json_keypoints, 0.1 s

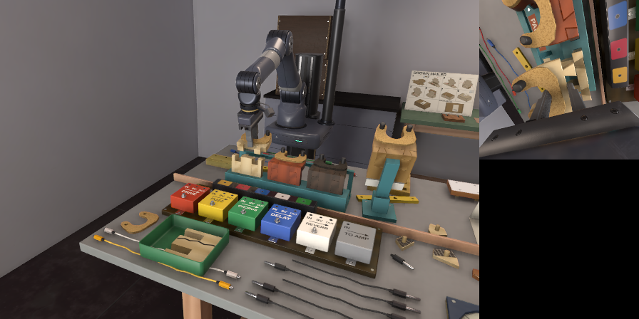R 607 46 181, -22 0 -97, 97 4 -22, 34. Base. Camera 1633 533 578, -82 -43 -38, -47 88 1
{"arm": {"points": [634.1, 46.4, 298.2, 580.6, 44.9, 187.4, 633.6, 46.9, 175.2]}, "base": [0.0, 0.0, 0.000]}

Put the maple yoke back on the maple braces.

{"arm": {"points": [643.3, 46.4, 296.5, 595.7, 45.1, 184.4, 636.7, 46.7, 174.9]}, "base": [0.0, 0.1, 0.000]}
